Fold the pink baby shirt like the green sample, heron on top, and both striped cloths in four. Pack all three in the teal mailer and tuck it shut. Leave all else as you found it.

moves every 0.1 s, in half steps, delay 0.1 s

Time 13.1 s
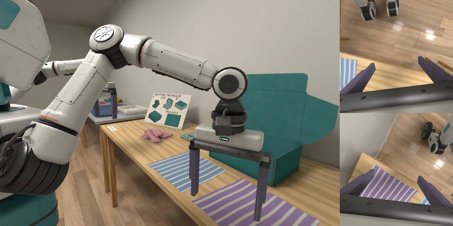C511 R529568336500600500417500555128e464479365 L418547468500600500416500555128e346492454

hold
B500500503
B500500512
B500500525
R500500503 L498500501 B500500537
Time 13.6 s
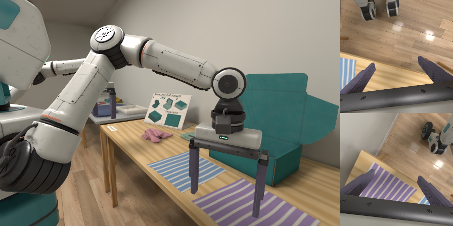C511 R530568342500600500415500552128e463479369 L414547469500600500414500552128e342492453

B500500547
L498500501 B500500556
L497500500 B500500563
R498498501 B500500569
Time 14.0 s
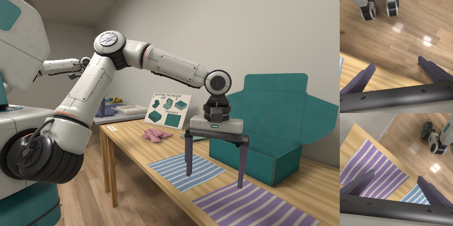C511 R529568368500600500407500537128e459479383 L393547474500600500407500537128e325492446

B500500573
B500500575
B500500575
L500500500 B500500573
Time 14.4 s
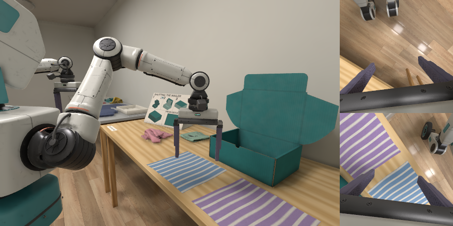C511 R521568402500600500401500515128e449479401 L365547474500600500401500514128e304492431

B500500569
B500500562
B500500554
B500500545
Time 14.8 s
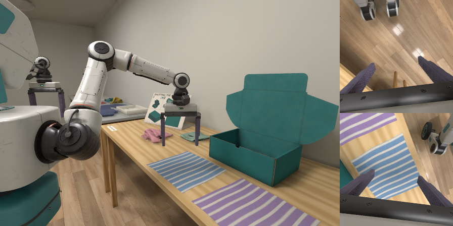C511 R508568429500600500400500495128e438479414 L341547469500600500400500495128e290492415

B500500535
R502502499 L501500502 B500500523
L503500500 B500500511
R503500497 L503500500 B503500502
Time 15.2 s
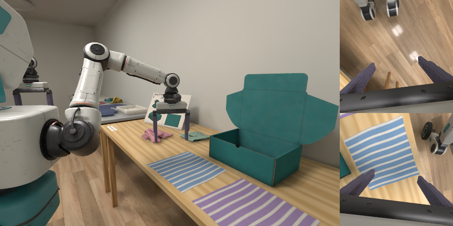C511 R502568439500600500401500487128e433479418 L332547466500600500401500487128e285492408

B511500499
B521500499
R498502504 B531500500
B540500500
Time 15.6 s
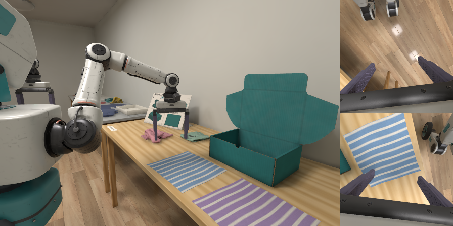C511 R501568446500600500401500488128e432479426 L331546474500600500401500487128e284492417

B547500500
B553500500
B559500501
B563500500
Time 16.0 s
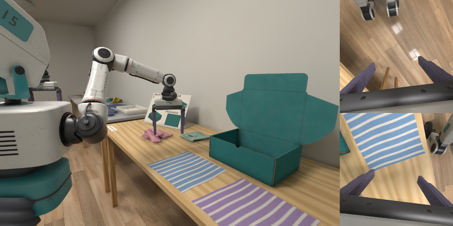C511 R498568470500600500401500487128e429479450 L328546497500600500401500487128e282492440

B566500500
B567500500
B566500500
B564500500
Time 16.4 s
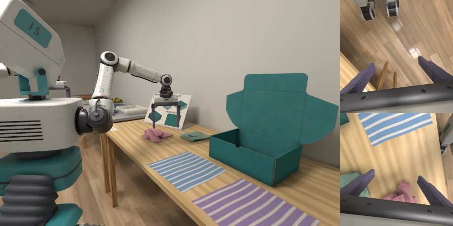C511 R495568499500600500401500487128e426479479 L324547527500600500401500487128e278492469

B561500500
B556500500
B550500500
B543500500
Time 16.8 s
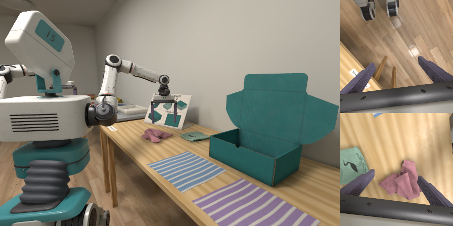C511 R491568525500600500401500487128e422479504 L321547552500600500401500487128e275492495

B535500500
B526500500
B516500500
B506500500
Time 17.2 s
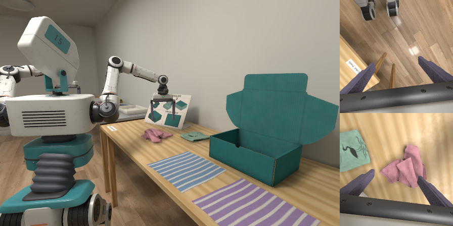C511 R490568537500600500401500487128e421479516 L320547565500600500401500487128e273492507

B502500496
B502500489
B505500480
L501500502 B508500471
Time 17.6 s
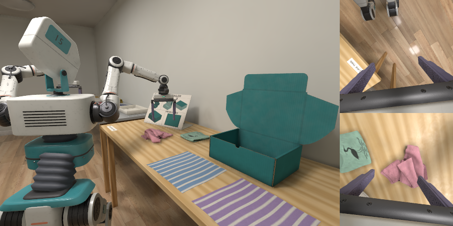C511 R492568534500600500400500491128e423479516 L323547567500600500400500491128e275492511

R502500499 B510500463
L503500500 B512499455
B514499448
B515499442
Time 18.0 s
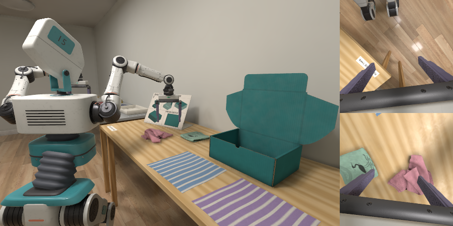C511 R501568523500600500400500502128e429479513 L337546575500600500400500502128e281492523

R500500500 B517499437
R500500497 L500500500 B518499432
B519499427
B519499424
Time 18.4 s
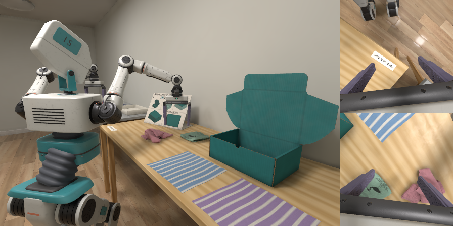C511 R514568498500600500403500525128e443479505 L367547587500600500403500525128e302492551

L503500500 B520499422
B521498420
B521498419
B520498420
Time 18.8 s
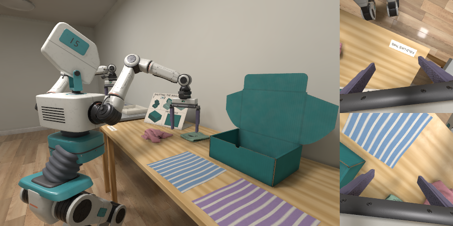C511 R522568469500600500412500548128e454479493 L401547591500600500412500548128e330492572

B520499422
B520499425
B519499428
B517499432
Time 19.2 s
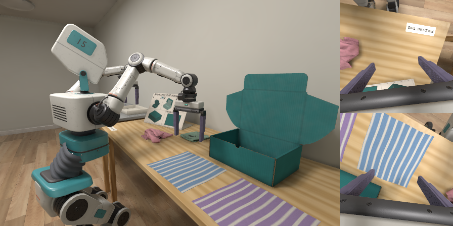C511 R522568441500600500426500567128e462479480 L433547588500600500426500567128e360492586

B516499436
L497500500 B515499442
L498500501 B513499449
R501500502 B511499457
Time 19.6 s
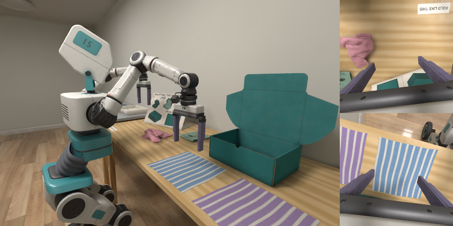C511 R518568419500600500439500580128e466479468 L457547580500600500439500579128e384492591

B509500464
B508500472
L498500501 B505500480
L498500501 B503500489
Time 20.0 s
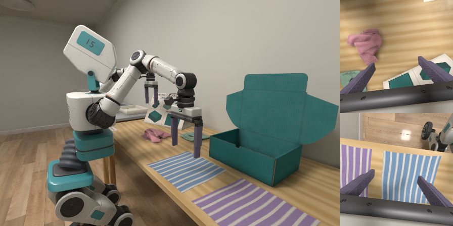C511 R515568409500600500446500584128e467479463 L468547575500600500446500584128e395492592

R500500503
L498500501
R500500500
hold
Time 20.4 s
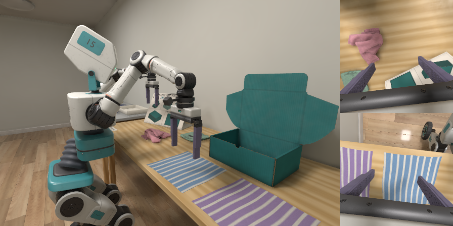C511 R514568408500600500447500585128e467479463 L469547574500600500447500585128e397492593

hold
hold
R500498500 L500498500
R500490500e500490500 L500490500e500490500
R500478500e500478500 L500478500e500478500
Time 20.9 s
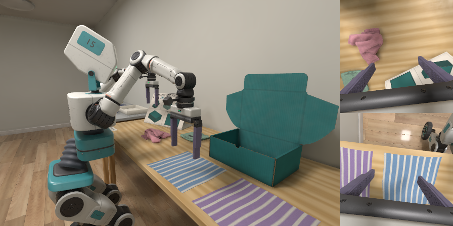C511 R514567408500600500447500585128e467478462 L469546574500600500447500585128e397492593

R500466500e500466500 L500466500e500466500
R500456500e500460500 L500458500e500460500
R500448500e498456501 L500448500e500456497
R500450500e498458501 L500450500e500456497
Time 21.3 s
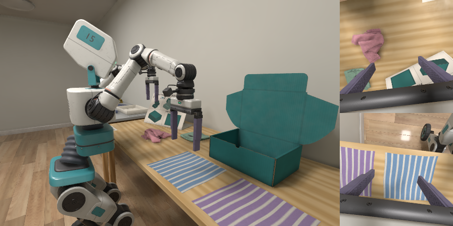C511 R514557408500600500447500585128e467469463 L469536574500600500447500585128e397483592

R500458500e500458500 L500456500e500458500
R500460500e500458500 L500460500e500460500
R500460500e500460500 L500462500e500460500
R500462500e500460500 L500464500e500460500
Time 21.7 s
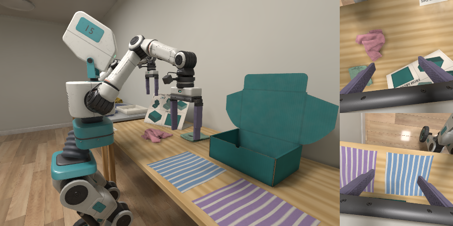C511 R514548408500600500447500585128e467460463 L469526574500600500447500585128e397474592

R500460500e500460500 L500460500e500460500
R500460500e500460500 L500458500e500460500
R500462500e500460500 L500460500e500460500
R500462500e500460500 L500462500e500460500
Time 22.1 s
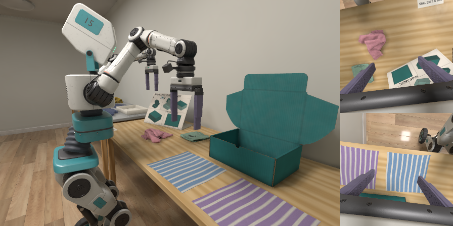C511 R514539408500600500447500585128e467451463 L469517574500600500447500585128e397465592

R500462500e500460500 L500462500e500460500
R500460500e500460500 L500462500e500460500
R500462500e500460500 L500462500e498462501
R500470500e503462500 L500470500e500464503
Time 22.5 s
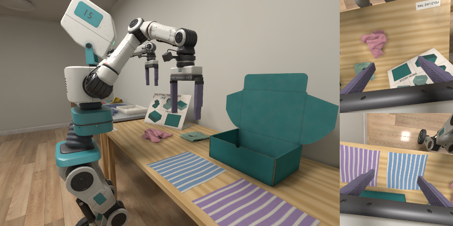C511 R514531408500600500447500585128e467445463 L469510574500600500447500585128e397458592

R500482500e504472499 L500482500e498472504
hold
hold
hold
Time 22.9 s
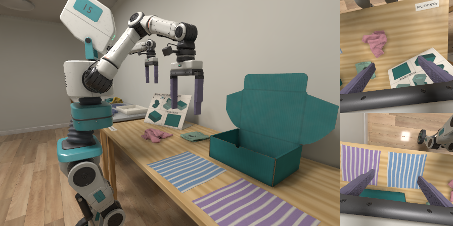C511 R514528408500600500447500585128e467439462 L469507574500600500447500585128e397452593

R500498500
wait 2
R500500500
R497502497497498503500
R493504495497494505500
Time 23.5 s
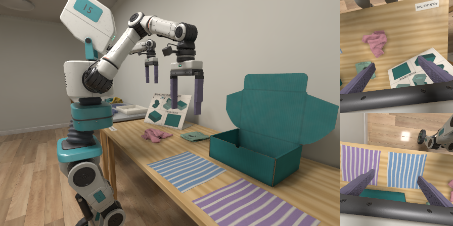C511 R514528408499600499447500585128e468439463 L469507574500600500447500585128e397452593

R492506494494492508500
R488506489492492509500
R486506486490490513500
R483508483489488514500
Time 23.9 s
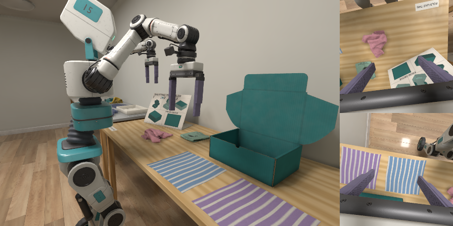C511 R511529405492599493441500581128e470441464 L469507574500600500447500585128e397452593

R482510481487486519500
R477508478486484521500
R474506475485482523500
R470504470482482525500e518524516
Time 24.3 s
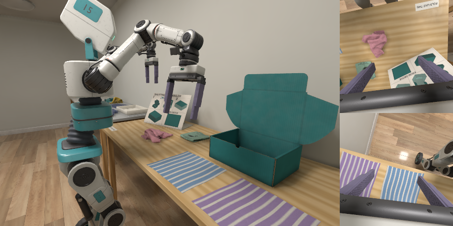C511 R507531401480597484433499574128e473445467 L469507574500600500447500585128e397452593

R468500467480484529500e521528516
R464496465478484533500e522536518
R458492462476486537500e523540522
R455484457476488540500e525544521
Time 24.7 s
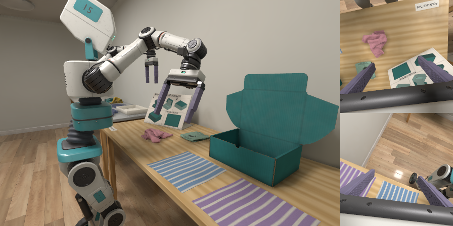C511 R498531393458583463425491565128e479454472 L469507574500600500447500585128e397452593

R450474455474490541500e523548522
R448462455470492545500e520550525
R447450458465494546500e522554524
R448438462462498549500e520560525
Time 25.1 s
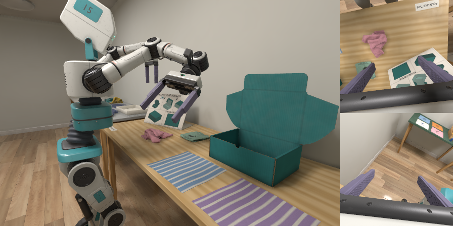C511 R487523383437555445426479564128e484464476 L469507574500600500447500585128e397452593

R451424468458500550500e519568526
R459412474455500550500e516568523
R467402485452502552500e513574523
R482394497449502555500e512578518
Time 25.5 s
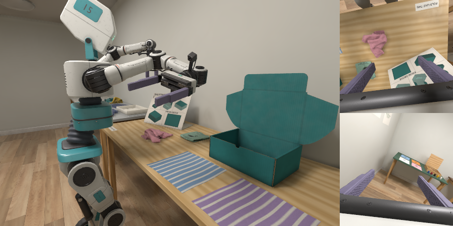C511 R478506378425514435434474571128e486475480 L469507574500600500447500585128e397452593

R500390513447500556500e508582516
R518388529444498558500e501586520
R537392545443496560500e499590514
R555402561440496559500e495592509
